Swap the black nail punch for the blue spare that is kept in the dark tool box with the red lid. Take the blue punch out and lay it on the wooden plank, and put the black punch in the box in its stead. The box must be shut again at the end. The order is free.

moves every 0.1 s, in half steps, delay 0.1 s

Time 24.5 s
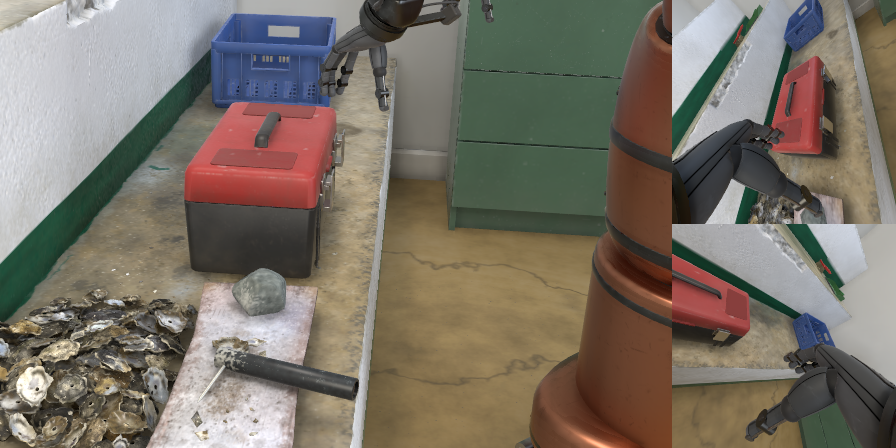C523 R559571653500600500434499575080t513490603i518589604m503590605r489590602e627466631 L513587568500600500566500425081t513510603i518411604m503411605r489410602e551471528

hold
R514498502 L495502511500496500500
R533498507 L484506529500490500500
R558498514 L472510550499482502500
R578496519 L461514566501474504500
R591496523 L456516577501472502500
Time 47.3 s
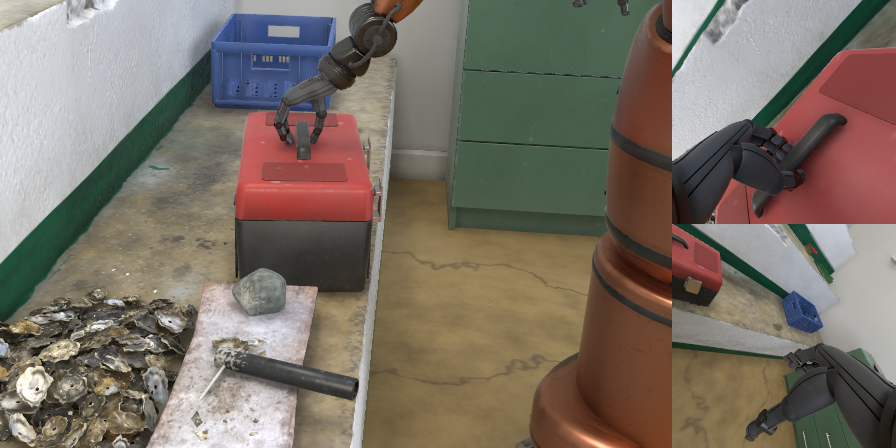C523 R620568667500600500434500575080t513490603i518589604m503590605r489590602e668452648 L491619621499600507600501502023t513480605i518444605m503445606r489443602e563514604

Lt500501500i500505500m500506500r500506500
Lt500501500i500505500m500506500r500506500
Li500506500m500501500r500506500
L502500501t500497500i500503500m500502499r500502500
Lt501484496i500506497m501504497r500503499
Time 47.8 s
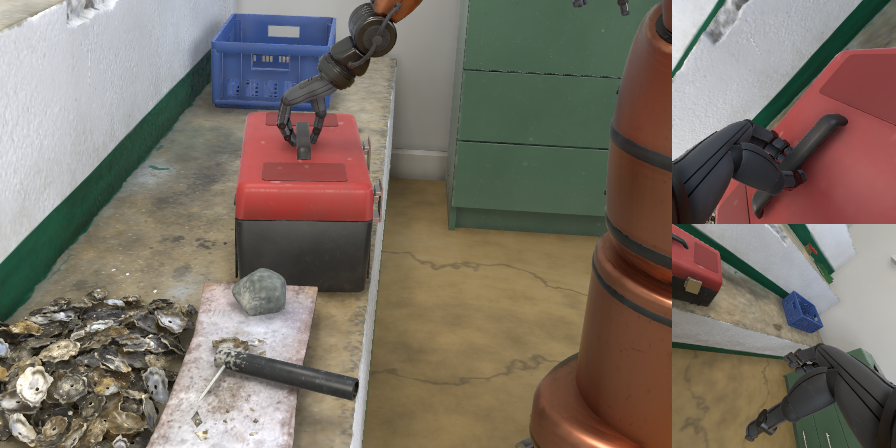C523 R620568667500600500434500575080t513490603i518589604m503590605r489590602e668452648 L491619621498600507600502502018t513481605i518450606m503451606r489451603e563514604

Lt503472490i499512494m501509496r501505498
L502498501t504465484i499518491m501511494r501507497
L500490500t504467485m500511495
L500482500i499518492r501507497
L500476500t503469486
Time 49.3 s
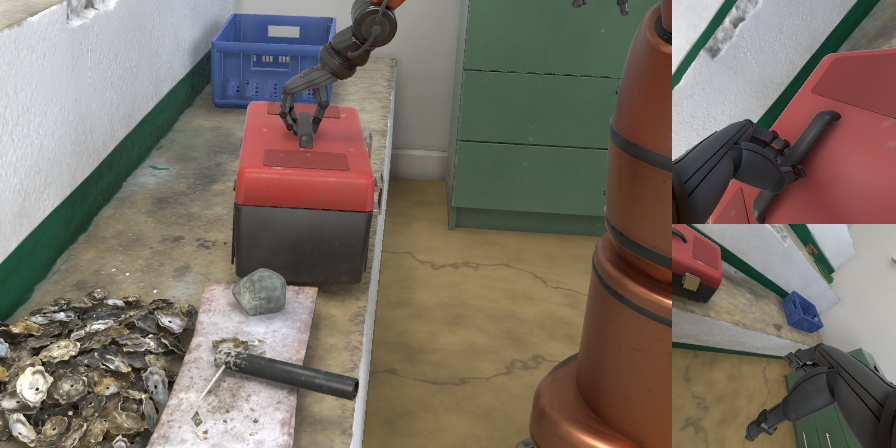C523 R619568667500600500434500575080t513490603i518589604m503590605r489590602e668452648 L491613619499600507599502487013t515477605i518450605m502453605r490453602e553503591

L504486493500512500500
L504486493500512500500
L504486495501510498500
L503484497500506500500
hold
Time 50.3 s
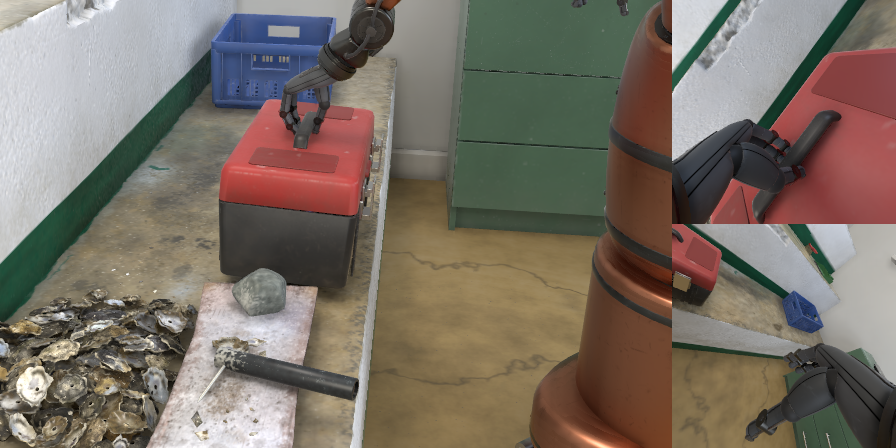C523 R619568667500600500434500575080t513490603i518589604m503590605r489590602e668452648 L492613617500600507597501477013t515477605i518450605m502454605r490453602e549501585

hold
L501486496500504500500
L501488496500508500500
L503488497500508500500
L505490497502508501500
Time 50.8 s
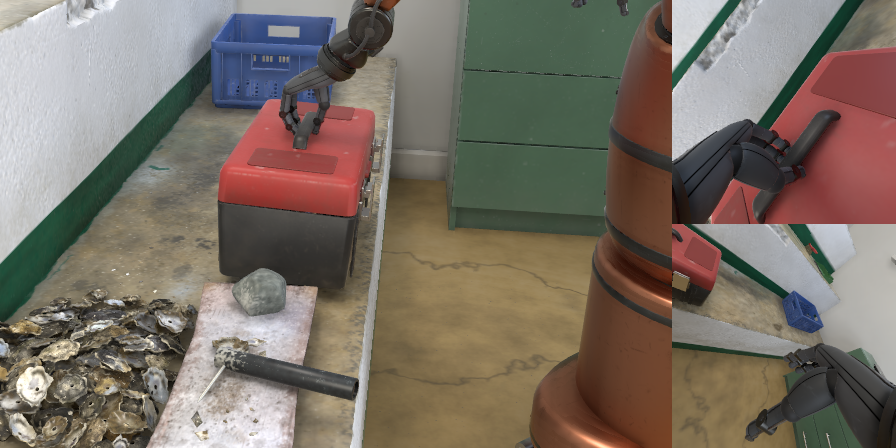C523 R619568667500600500434500575080t513490603i518589604m503590605r489590602e668452648 L492613617501600507596501473013t515477605i518450605m502454605r490453602e547501582

L504490495502508501500
L504490495500506500500
L503492497500506500500
L503494497500506500500
L503498497
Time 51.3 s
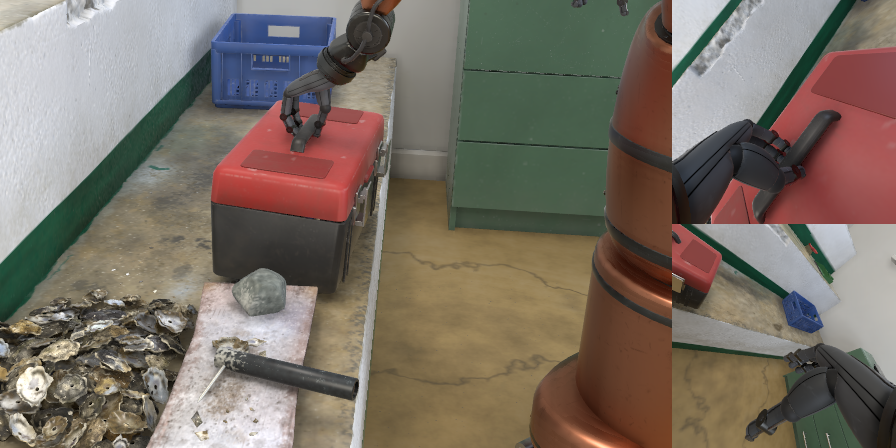C523 R619568667500600500434500575080t513490603i518589604m503590605r489590602e668452648 L493614616501600507594502467013t515477605i518450605m502454605r490453602e545503578

L502502501
L502504501
L501500498
L502494499
L502490499
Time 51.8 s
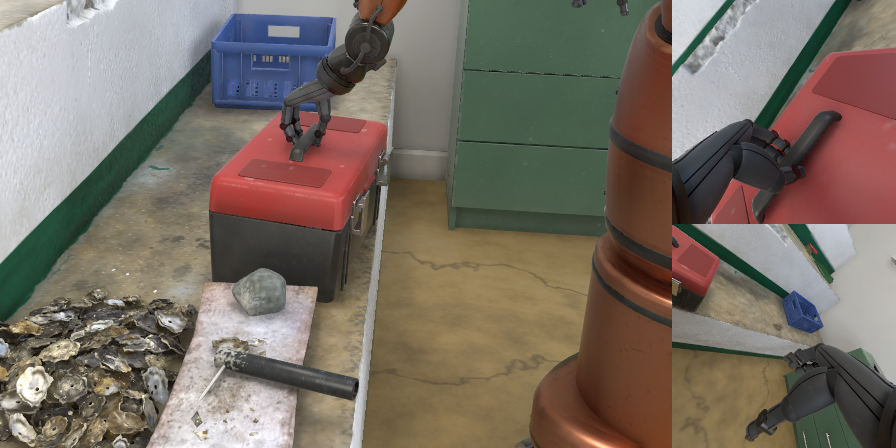C523 R619568667500600500434500575080t513490603i518589604m503590605r489590602e668452648 L493618616501600507594502466012t515477605i518450605m502453605r490453602e544506578

hold
hold
hold
hold
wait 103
L502500501t500479493i499511496m501505498r500503499
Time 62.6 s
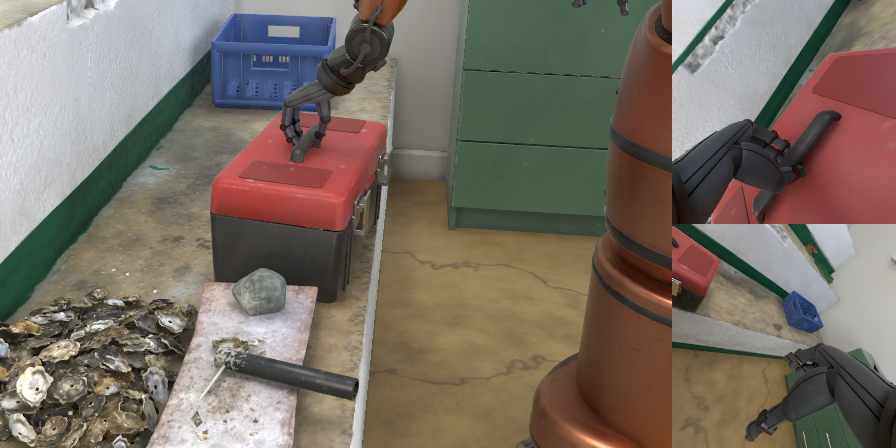C523 R619568667500600500434500575080t513490603i518589604m503590605r489590602e668452648 L493618615501600507594501466012t515477605i518450605m502454605r490453602e545506578

Lt500496499i500502499m500501499r500501500
Lt500502500i500498500m500498500r500498500
L505496497t500504500i500497500m500497500r500496500
Lt500507500i500493500m500489500r500489499
Lt499518499i500482499m499477499r499477499
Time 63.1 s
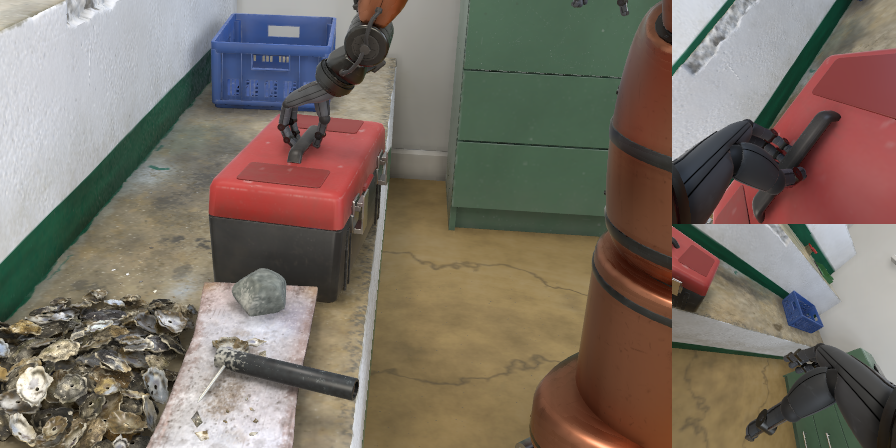C523 R619568667500600500434500575080t513490603i518589604m503590605r489590602e668452648 L493618616500600507594502466022t515480605i518444606m502447606r489447603e544506578

Lt499526500i500468498m501469498r501470499
Lt499524499i499469498m502470499r501473500
Lt499517498i499483498m502480499r501482500
Lt499508498i500495499m501491500r500492500
Lr500495500
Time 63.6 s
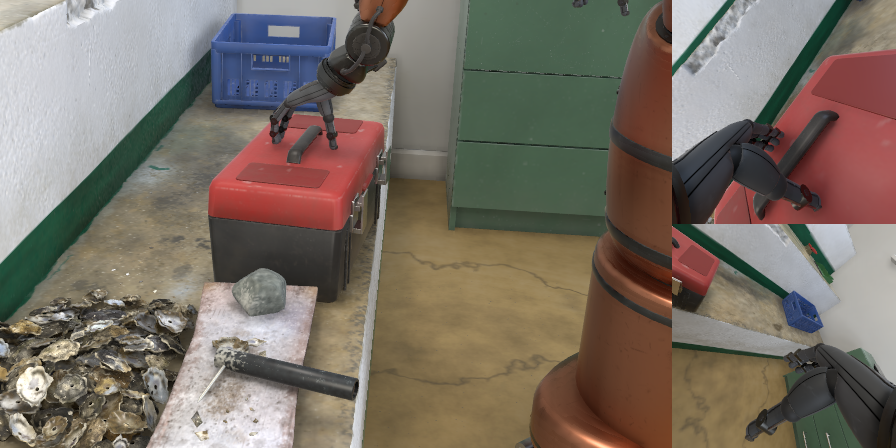C523 R620568667500600500434500575080t513490603i518589604m503590605r489590602e668452648 L493618616501600507594502466081t513509603i517412604m503411605r490413603e545506578

Li500499500
hold
hold
hold
hold
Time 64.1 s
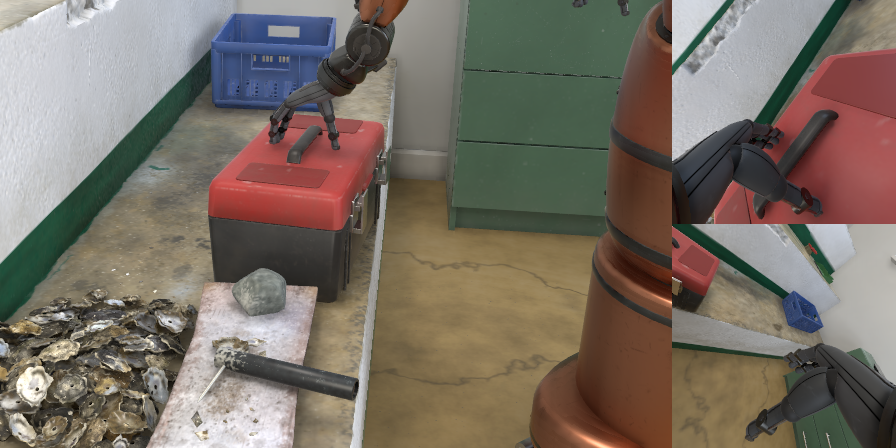C523 R620568667500600500434500575080t513490603i518589604m503590605r489590602e668452648 L493618615501600507594502466081t513510603i518411604m503411605r490410603e544506578

hold
hold
L500492500
L500474500
L504456501
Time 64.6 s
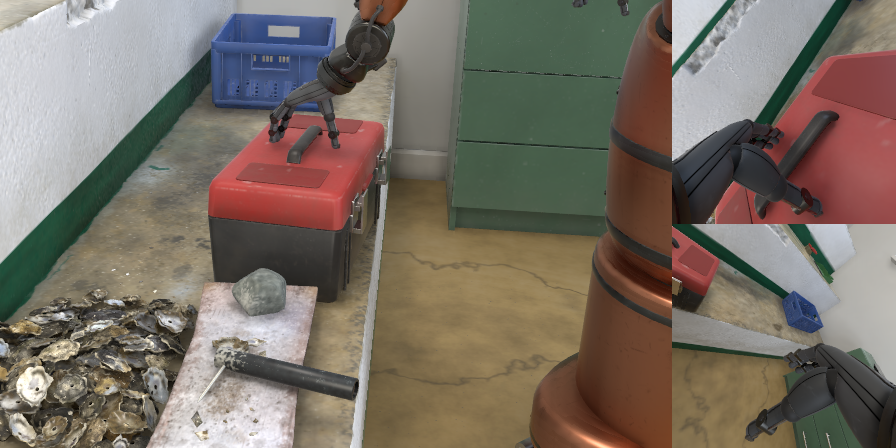C523 R619568667500600500434500575080t513490603i518589604m503590605r489590602e668452648 L493616616501600507594502466081t513511603i518411604m503411605r490410603e545504578

L512444501
L529448506499498502500
L556472514498492506500
L582496519498490508500
L592508521498490508500
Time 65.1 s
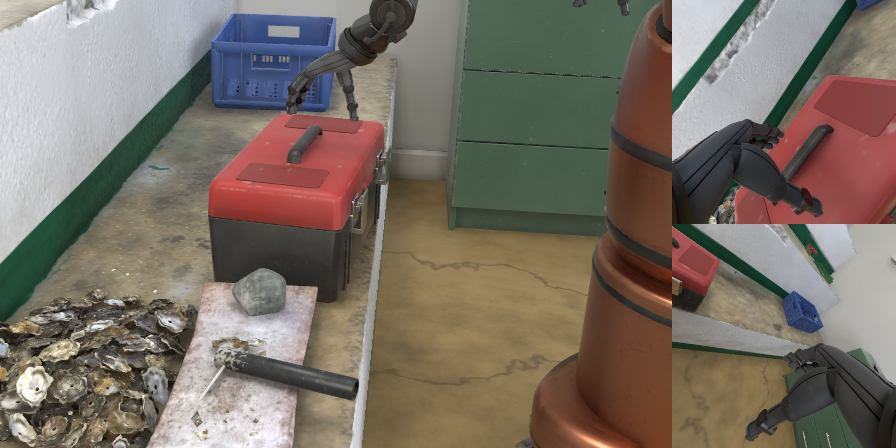C523 R620568667500600500434500575080t513490603i518589604m503590605r489590602e668452648 L505606618497600507595505470081t513511603i518411604m503411605r490410603e551492584

L590512521498488508500
L590514521498488508500
L594514522498490508500
L592514521499490510500
L590514521500488508500
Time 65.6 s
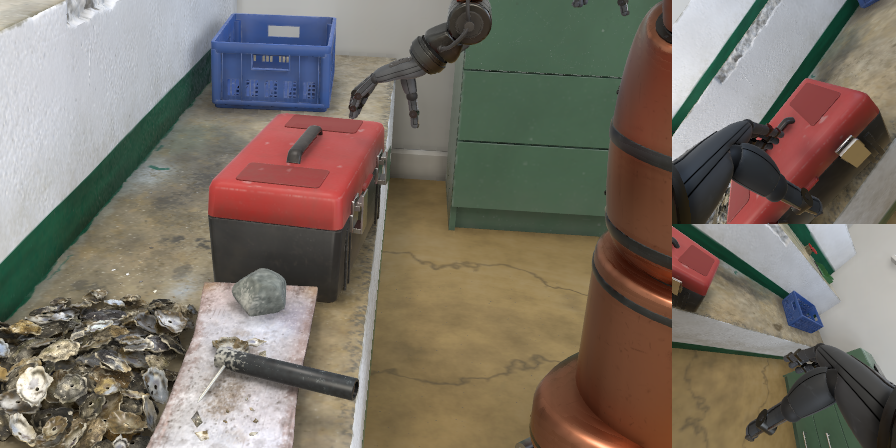C523 R620568667500600500434500575080t513490603i518589604m503590605r489590602e668452648 L530610624488599505597513481081t513511603i518411604m503411605r490410603e563494599

L582512519498490508500
L569510515498492506500
L547508511499494504500
L527504507
L512500503
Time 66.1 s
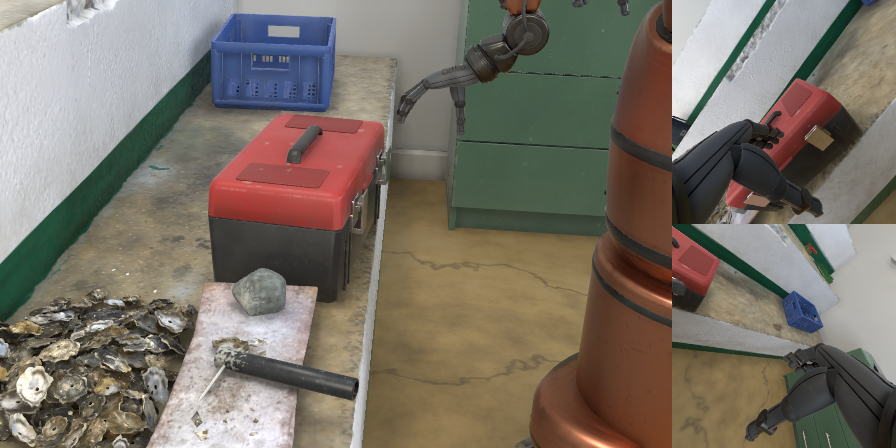C523 R620568667500600500434500575080t513490603i518589604m503590605r489590602e668452648 L546613628483599502598517487081t513511603i518411604m503411605r490410603e573498608

L504500501500500500500
hold
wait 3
L498500499
L498502499
hold
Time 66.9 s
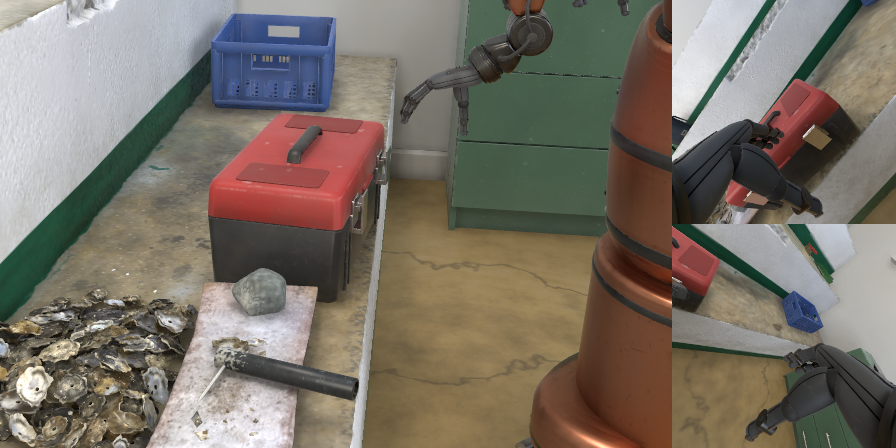C523 R620568667500600500434500575080t513490603i518589604m503590605r489590602e668452648 L547613628483599502598517487081t513511603i518411604m503411605r490410603e573498609

hold
hold
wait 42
L490514514500502500500
L477530529500504500500
L468544539500506500500
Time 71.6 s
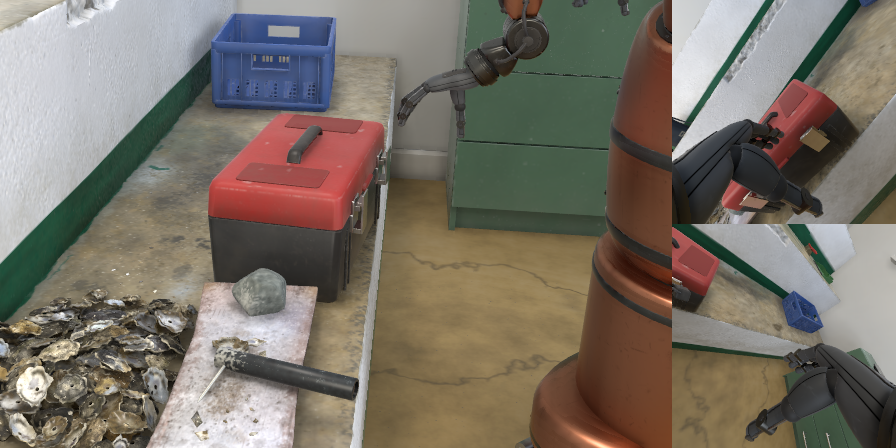C523 R620568667500600500434500575080t513490603i518589604m503590605r489590602e668452648 L544617631483599503598517486081t513511603i518411604m503411605r490410603e573502609

L466552540500508500500
L474550526500506500500
L486542513
L493534504
L500526500
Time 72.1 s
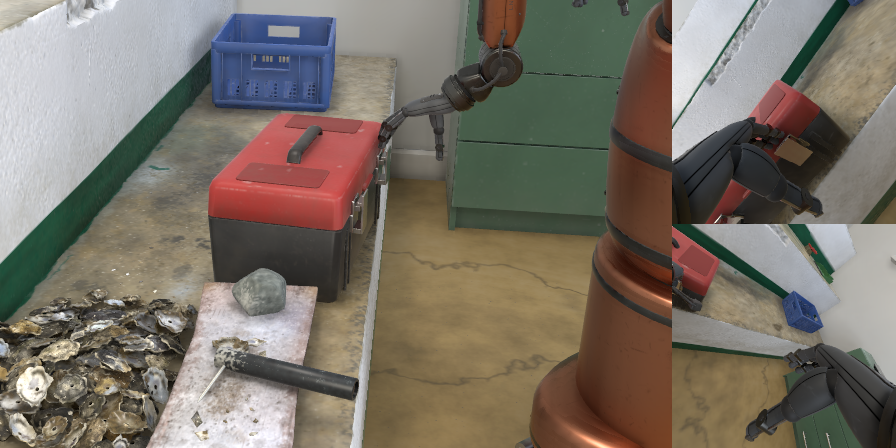C523 R620568667500600500434500575080t513490603i518589604m503590605r489590602e668452648 L538629638483599503597517482081t513511603i518411604m503411605r490410603e572515610

L511514497
L522506494e500506500
L539512486
L543518472
L515504444
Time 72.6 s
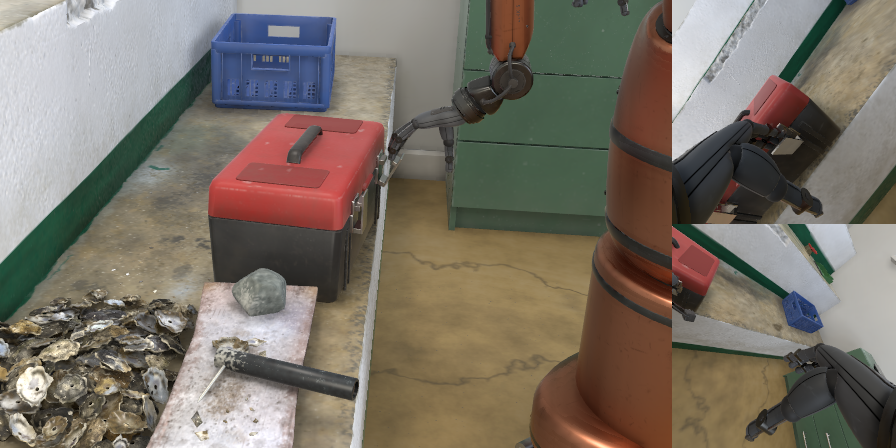C523 R620568667500600500434500575080t513490603i518589604m503590605r489590602e668452648 L545633634483599503597517482081t513511603i517411604m503410605r490410603e573518611

L484486417
L466480404
L467480402
L466478404
L466478404
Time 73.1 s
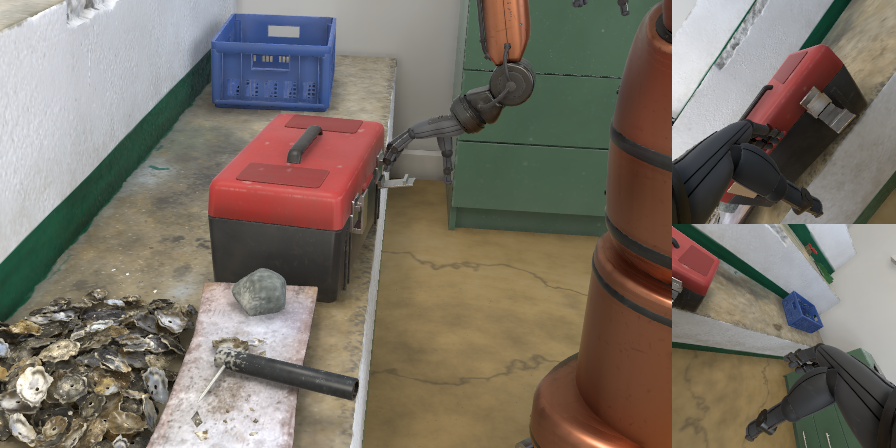C523 R620568667500600500434500575080t513490603i518589604m503590605r489590602e668452648 L538629609483598503597517482081t513511603i517411604m503410605r490410603e562513603

L466480404
L466480406
L468488414
L474500429
L483516458
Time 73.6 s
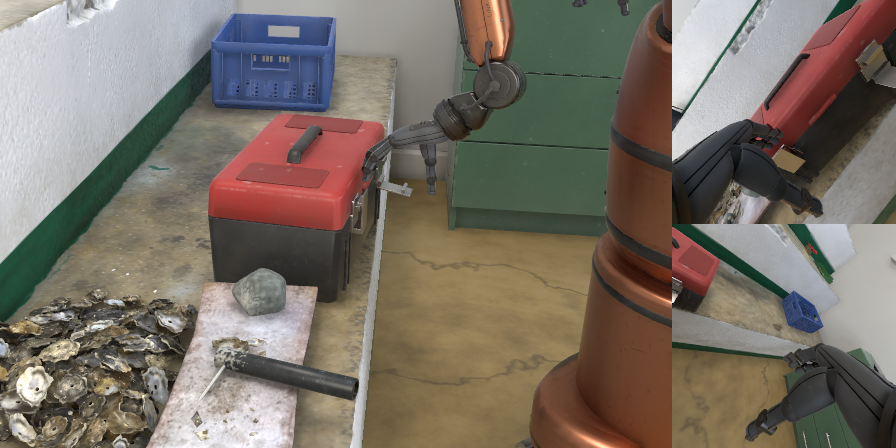C523 R620568667500600500434500575080t513490603i518589604m503590605r489590602e668452648 L529625584483598503597517482081t513511603i517411604m503410605r490410603e551511591

L490528485
L495528496
L501522498
L515512498
L534506497
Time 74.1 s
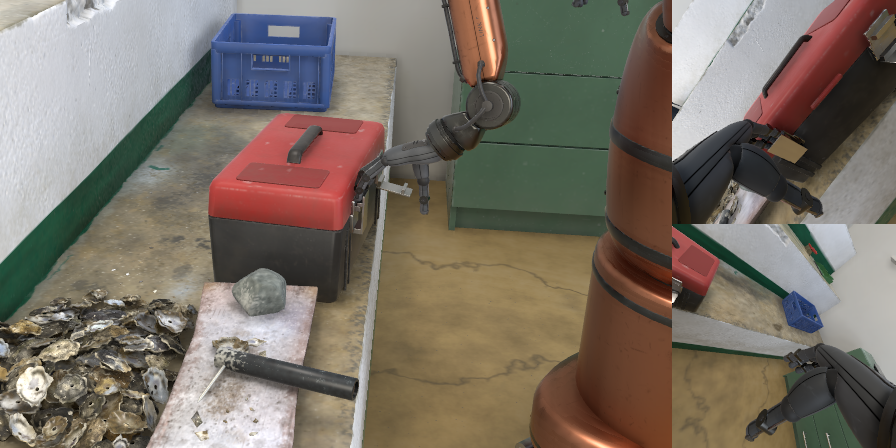C523 R620568667500600500434500575080t513490603i518589604m503590605r489590602e668452648 L529631582482598503597518482081t513511603i518410604m503410605r490410603e551517589

L549506503501500504500
L554502515503500511500
L545484533504498524500
L528470547506498533500
L509474550505498535500
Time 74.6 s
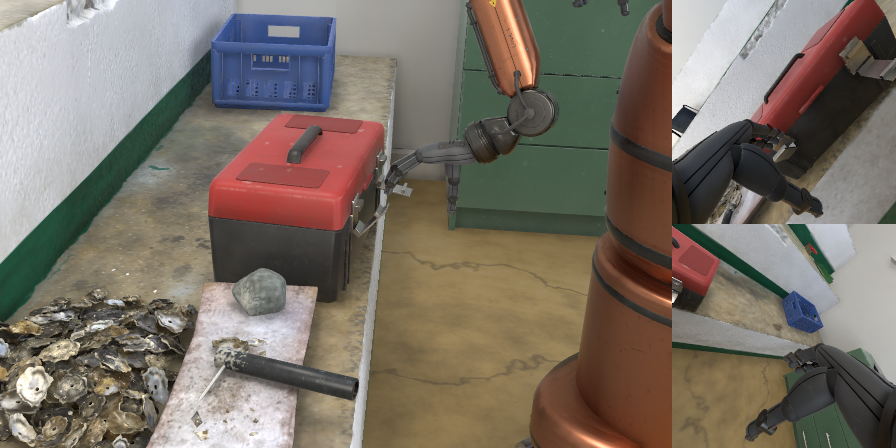C523 R620568667500600500434500575080t513490603i518589604m503590605r489590602e668452648 L540628589466594505593534484081t513511603i517411604m503411605r490410603e558524597

L491484547505496535500
L478494544506496537500
L468500541506496537500
L466502540504496537500
L466504540504498537500
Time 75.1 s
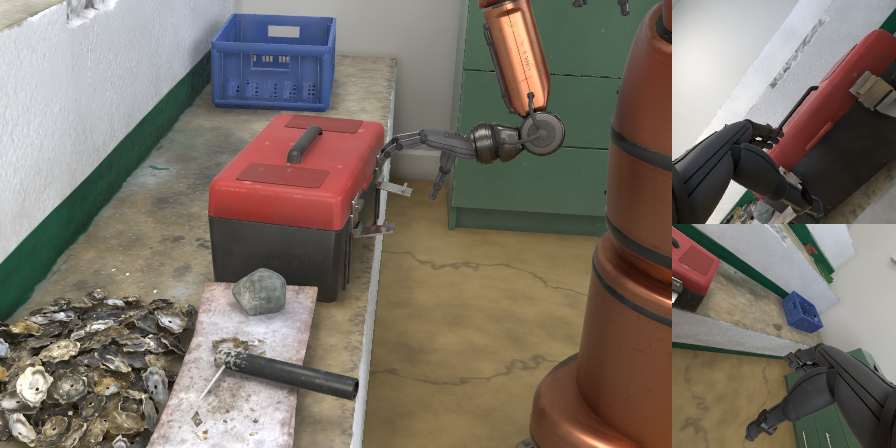C523 R620568667500600500434500575080t513490603i518589604m503590605r489590602e668452648 L533626601436577507576564490081t513511603i517411604m503411605r490410603e566535602

L466504540505498535500
L465504538505496535500
L470502533506498531500
L479502525504498522500
L488500513503498513500
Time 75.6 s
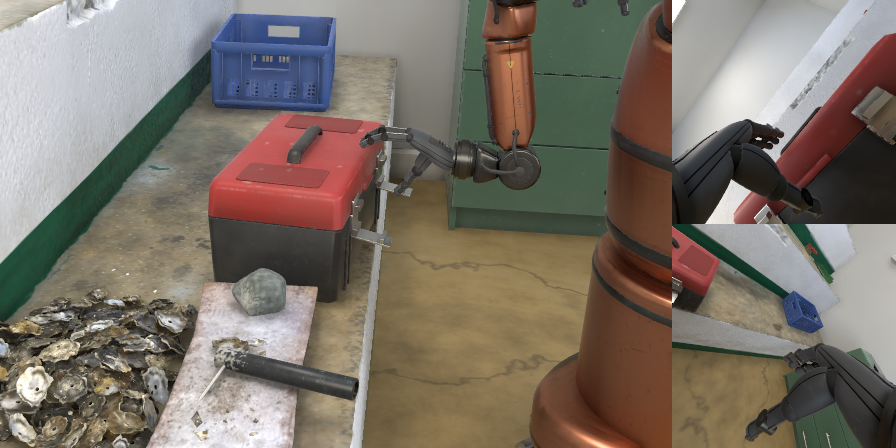C523 R620568667500600500434500575080t513490603i518589604m503590605r489590602e668452648 L524626611417555508554584495081t513511603i517411604m503411605r490410603e572548602

L496500505501500504500
hold
hold
hold
hold
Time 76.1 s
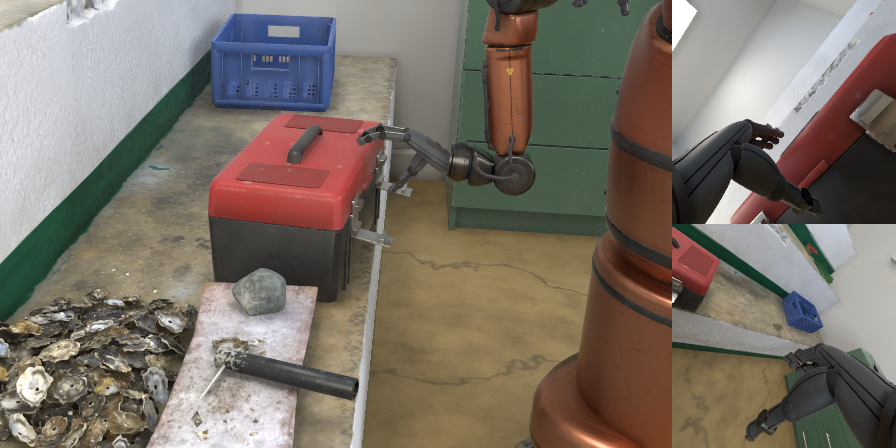C523 R620568667500600500434500575080t513490603i518589604m503590605r489590602e668452648 L523626611416553508553585495081t513511603i517411604m503411605r490410603e573549601

hold
hold
hold
hold
hold
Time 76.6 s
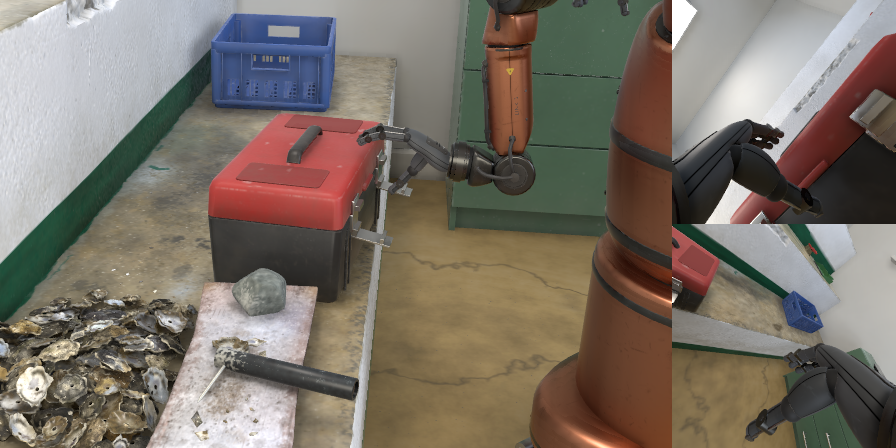C523 R620568667500600500434500575080t513490603i518589604m503590605r489590602e668452648 L523626611416553508553585495081t513511603i517411604m503411605r490410603e573549601

hold
hold
hold
hold
hold
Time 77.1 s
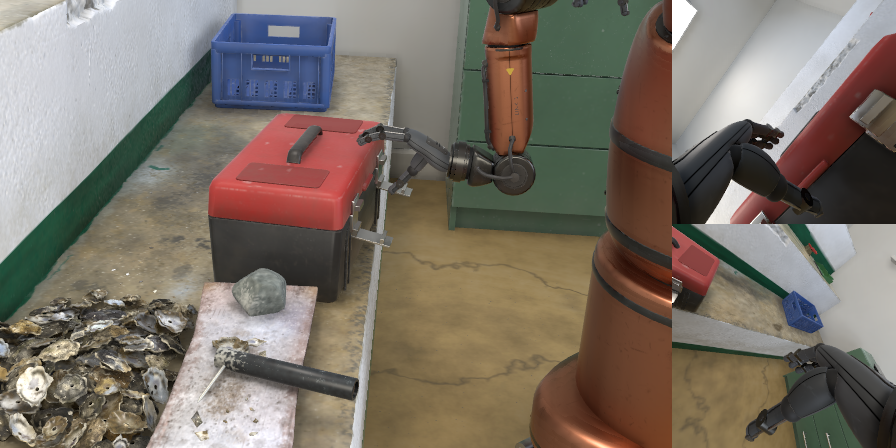C523 R620568667500600500434500575080t513490603i518589604m503590605r489590602e668452648 L523626611416553508553585495081t513511603i517411604m503411605r490410603e573549601

hold
hold
hold
hold
hold
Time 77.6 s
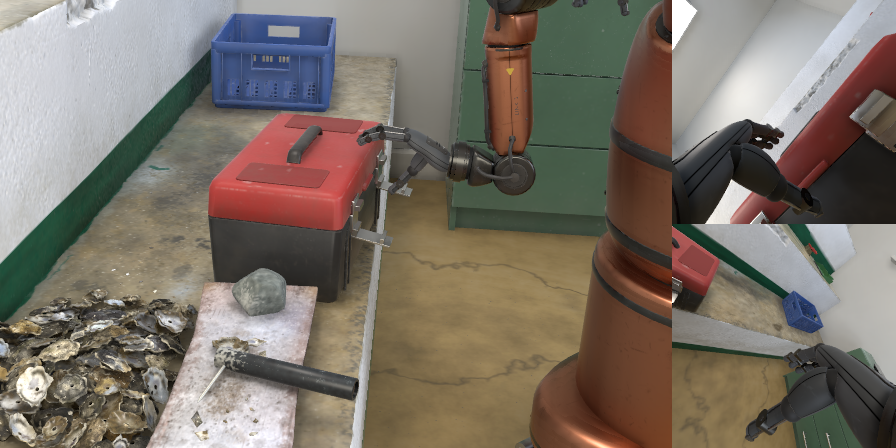C523 R620568667500600500434500575080t513490603i518589604m503590605r489590602e668452648 L523626611416553508553585495081t513511603i517411604m503411605r490410603e573549601

hold
hold
hold
hold
hold
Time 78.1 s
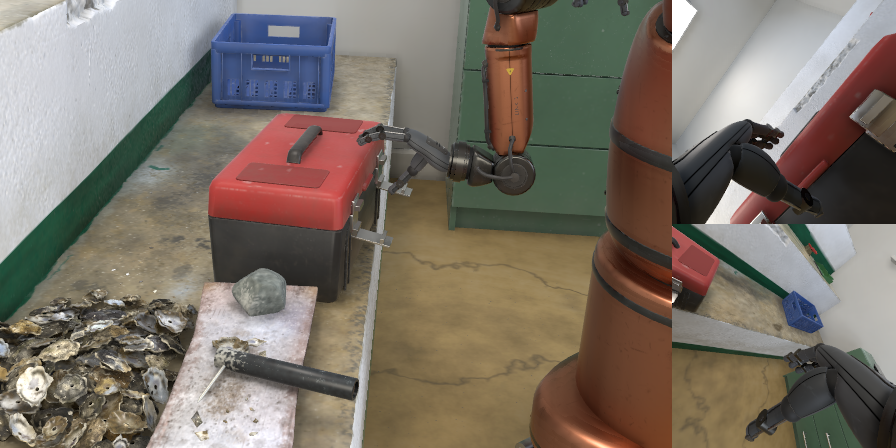C523 R620568667500600500434500575080t513490603i518589604m503590605r489590602e668452648 L523626611416553508553585495081t513511603i517411604m503411605r490410603e573549601

hold
hold
hold
hold
hold
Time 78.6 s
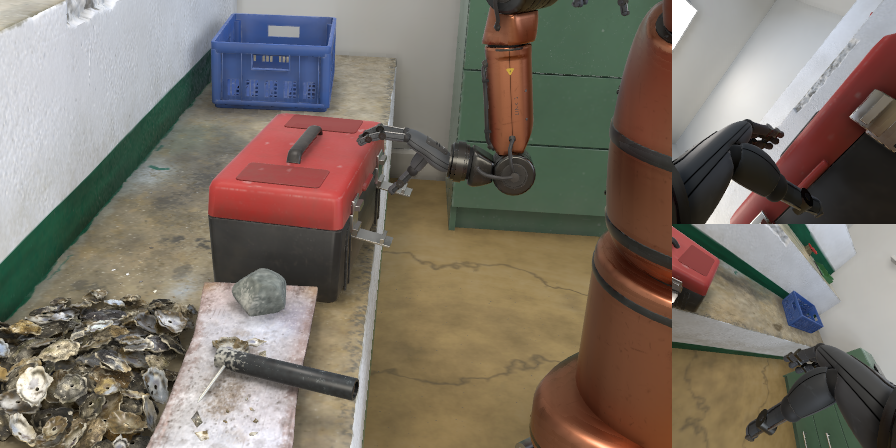C523 R620568667500600500434500575080t513490603i518589604m503590605r489590602e668452648 L523626611416553508553585495081t513511603i517411604m503411605r490410603e573549601

hold
hold
hold
hold
hold
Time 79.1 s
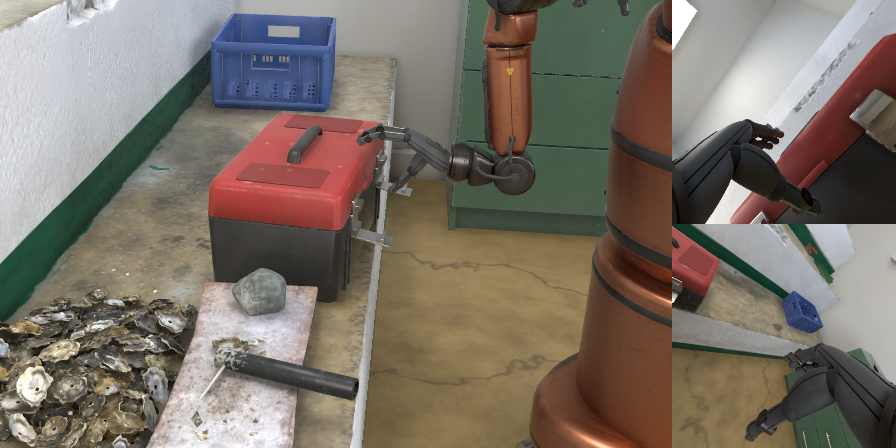C523 R620568667500600500434500575080t513490603i518589604m503590605r489590602e668452648 L523626611416553508553585495081t513511603i517411604m503411605r490410603e573549601

hold
hold
hold
hold
hold
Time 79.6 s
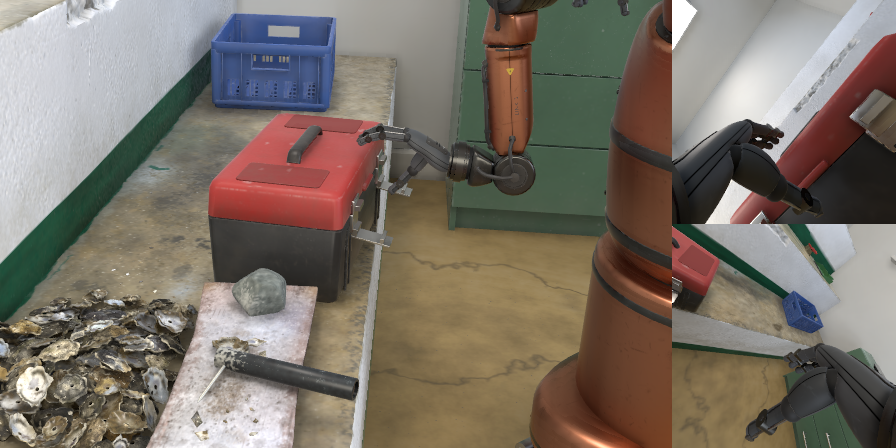C523 R620568667500600500434500575080t513490603i518589604m503590605r489590602e668452648 L523626611416553508553585495081t513511603i517411604m503411605r490410603e573549601

hold
hold
hold
hold
hold
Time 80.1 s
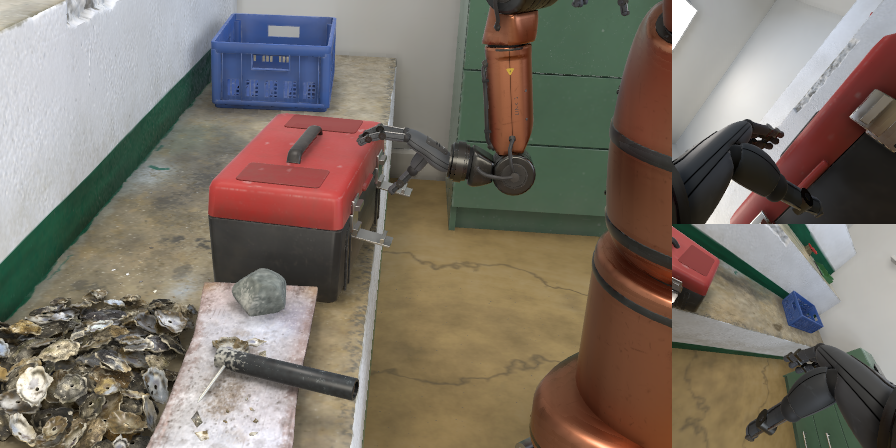C523 R620568667500600500434500575080t513490603i518589604m503590605r489590602e668452648 L523626611416553508553585495081t513511603i517411604m503411605r490410603e573549601

hold
hold
hold
hold
hold
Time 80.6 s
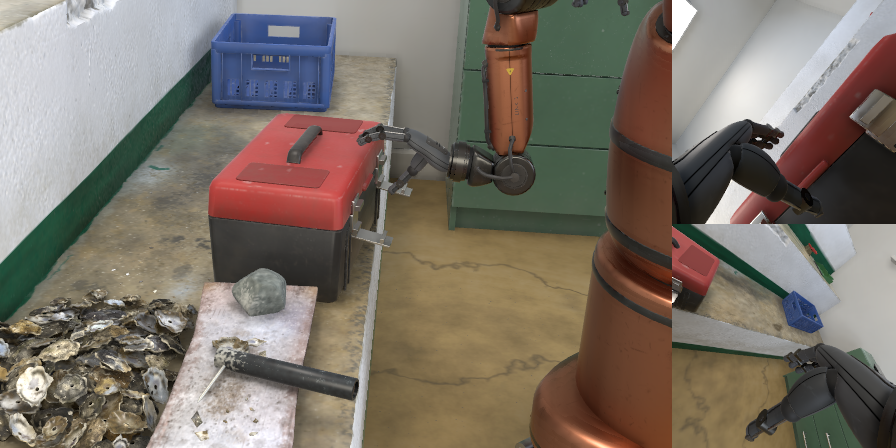C523 R620568667500600500434500575080t513490603i518589604m503590605r489590602e668452648 L523626611416553508553585495081t513511603i517411604m503411605r490410603e573549601

hold
hold
hold
hold
hold
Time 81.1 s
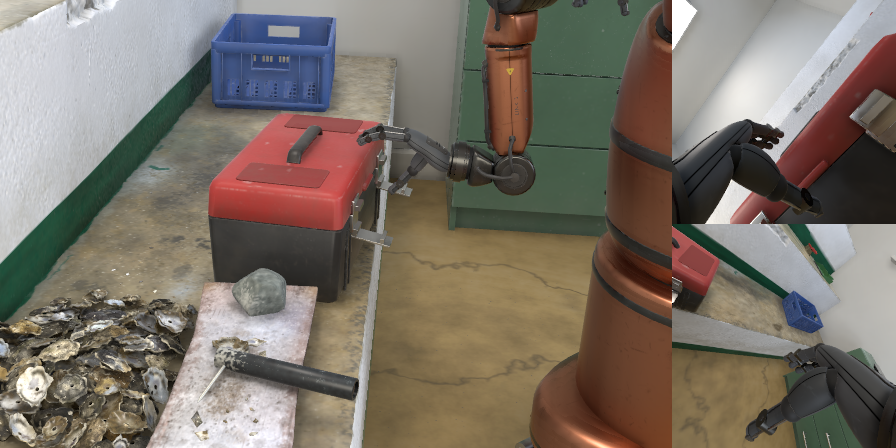C523 R620568667500600500434500575080t513490603i518589604m503590605r489590602e668452648 L523626611416553508553585495081t513511603i517411604m503411605r490410603e573549601

hold
hold
hold
hold
hold
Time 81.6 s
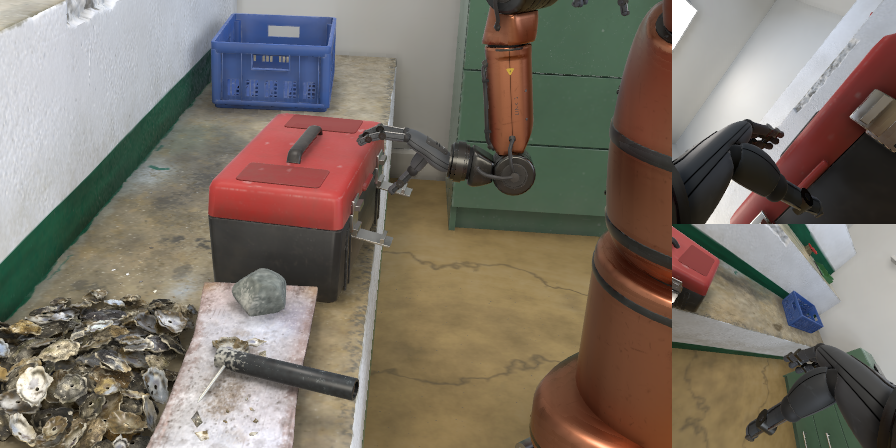C523 R620568667500600500434500575080t513490603i518589604m503590605r489590602e668452648 L523626611416553508553585495081t513511603i517411604m503411605r490410603e573549601

L481504501
L463508504
L457510505
L461506506
L474494503
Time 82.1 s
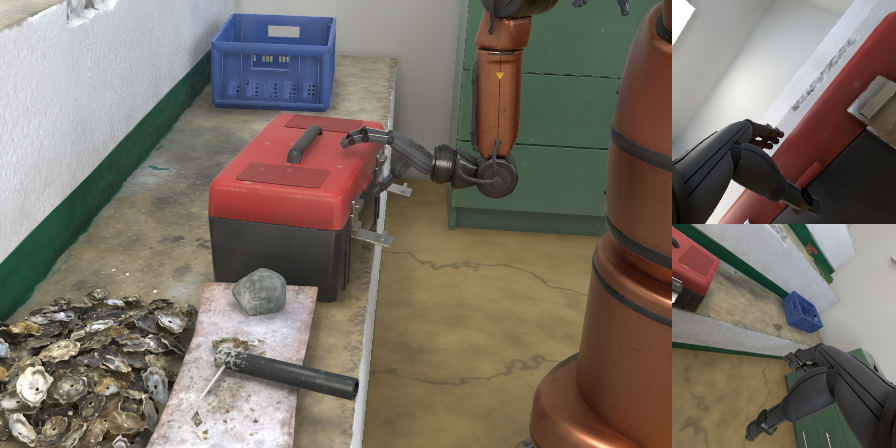C523 R620568667500600500434500575080t513490603i518589604m503590605r489590602e668452648 L514628612416553508553585495081t513511603i517411604m503411605r490410603e571551599

L489480503
L498470501499500502500
L498462501501500504500t500497501
L494452500501502504500t500495502
L491440502501504504500t500494502
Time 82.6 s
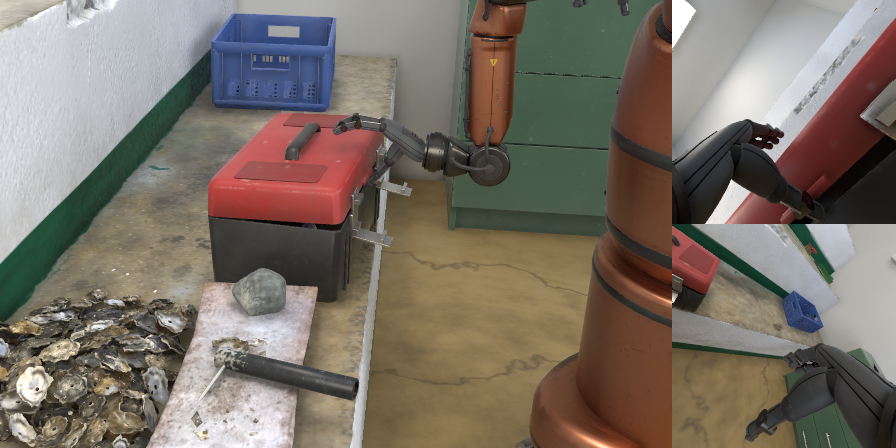C523 R620568667500600500434500575080t513490603i518589604m503590605r489590602e668452648 L513620613415552509551586494081t513515601i517411604m503411605r490410603e568544601

L482430505501504502500t500492503
L471422507501506498500t500491503
L459422507500508494500t500490503
L445426510499510489500t501490503
L437434512496510484500t501491502
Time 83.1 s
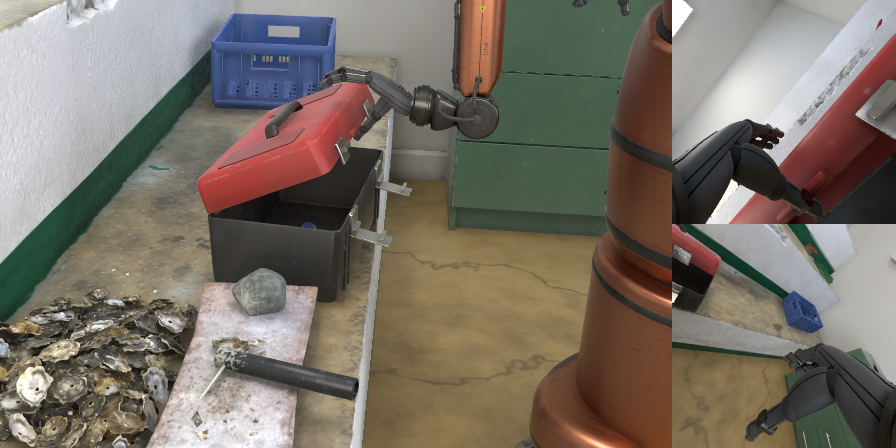C523 R620568667500600500434500575080t513490603i518589604m503590605r489590602e668452648 L504600615418556515555583491081t512510603i517411604m503411605r490410603e563522603

L430442514496510478500t501494502
L421456516495510472500
L417470516496512470500t500498500
L419484515496512468500t500499500
L427494515495510465500
